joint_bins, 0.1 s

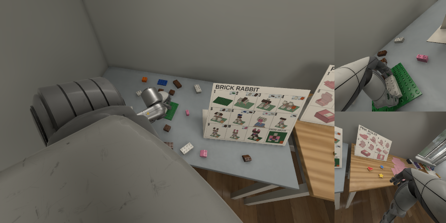R joints 23 46 -4 125 40 -100 34, 588 -382 355, 0 0 -100, 100 -2 0, 104, tips 9 -10 133, 25 112 135, 7 113 135, -11 113 131. L joints -21 28 0 113 3 -61 44, 391 508 36, 0 -2 -100, -83 -55 1, 57, tips 12 -13 134, 26 -86 135, 7 -86 135, -11 -46 60. Torso joints 829. Base. Head 55 55. Camera 95 59 767, 33 47 -82, 82 -57 0

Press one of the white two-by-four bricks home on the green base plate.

128 128 128 128 128 128 128 255 128 128 128 128 128 128 128 128 128 128 128 128 128 128 128 127 128 129 128 103 127 128 128 128 128 128 128 128 128 128 128 128 128 128 128 128 128 128
